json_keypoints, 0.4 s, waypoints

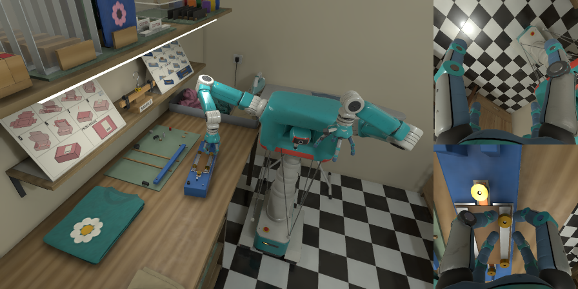R 300 -438 923, 1 0 -100, 57 82 1, 35, tips 0 -24 123, 24 0 123, 0 24 123, -24 0 123. L 399 131 1164, 1 0 -100, 0 -100 0, 126, tips 0 73 123, 73 0 123, 0 -73 123, -73 0 123. Base. Camera 1363 -78 1773, -78 -24 -58, -32 95 4
{"right": {"points": [299.1, -438.7, 1043.5, 284.0, -460.7, 923.3, 315.5, -415.8, 923.6], "thumb": [0.0, -24.2, 122.8], "index": [23.7, 0.0, 122.7], "middle": [0.0, 24.1, 123.0], "ring": [-24.2, 0.0, 123.0]}, "left": {"points": [397.9, 131.0, 1284.4, 398.8, 58.3, 1164.2, 398.7, 204.4, 1164.6], "thumb": [0.0, 72.7, 123.1], "index": [72.8, 0.0, 123.1], "middle": [0.0, -72.8, 123.1], "ring": [-72.8, 0.0, 123.1]}, "base": [0.0, 0.0, 0.000]}

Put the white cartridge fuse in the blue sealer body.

{"right": {"points": [311.1, -505.6, 1051.8, 299.8, -522.1, 931.7, 323.5, -488.2, 932.0], "thumb": [0.0, -18.4, 122.9], "index": [18.6, 0.0, 122.8], "middle": [0.0, 17.7, 123.0], "ring": [-17.6, 0.0, 123.0]}, "left": {"points": [397.9, 131.0, 1284.4, 398.7, 58.3, 1164.2, 398.6, 204.4, 1164.6]}, "base": [-0.1, 0.0, 0.000]}
